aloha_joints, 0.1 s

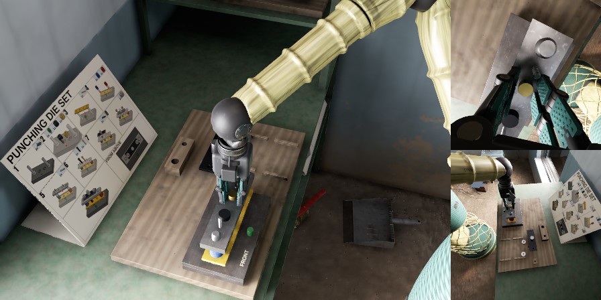R joints 148 28 42 114 -45 -65 -48, 628 -100 157, 0 0 -100, -98 -19 0, 28. Torso joints 494. Camera 354 596 1080, 27 -64 -72, -93 -37 -1
[2.589, 0.480, 0.726, 1.989, -0.792, -1.131, -0.832, 0.25, 0.494]

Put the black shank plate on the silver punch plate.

[2.602, 0.481, 0.733, 1.979, -0.778, -1.151, -0.839, 0.25, 0.494]
